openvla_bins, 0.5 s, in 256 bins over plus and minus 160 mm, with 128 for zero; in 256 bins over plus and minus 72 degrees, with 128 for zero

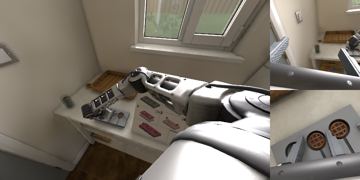R -154 150 625, 31 25 92, 85 35 -39, 45. L -518 173 33, 6 -61 79, 93 31 18, 110. Base. Head -36 42. Camera 573, 0 -74 -67

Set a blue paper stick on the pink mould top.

142 63 95 126 130 132 49 128 128 128 128 128 128 255 128 128 128 128 128
